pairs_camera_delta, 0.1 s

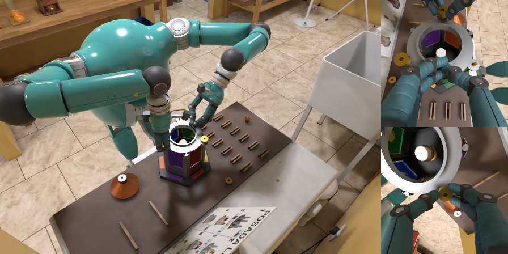R -83 48 758, 0 67 74, 11 73 -67, 14, tips 0 -17 145, 12 14 146, -12 15 146. L 10 -16 817, -52 82 26, -64 -57 52, 0, tips 0 2 144, 12 -2 146, -12 -3 145. Base. Camera 777, 0 -67 -74

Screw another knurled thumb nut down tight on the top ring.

R: position x=+1 y=+0 z=+0 rotation rx=-0.1 ry=+19.8 rz=+21.7 grip=-14 thumb thumb_x=+0 thumb_y=+12 thumb_z=-5 index index_x=+0 index_y=-8 index_z=-2 middle middle_x=+0 middle_y=-9 middle_z=-3 | L: position x=+0 y=+3 z=+4 rotation rx=+0.6 ry=+0.0 rz=+0.0 thumb thumb_x=+0 thumb_y=-9 thumb_z=-5 index index_x=+0 index_y=+8 index_z=-4 middle middle_x=+0 middle_y=+7 middle_z=-3 | base forward=+0 left=+0 turn_left=+0.0
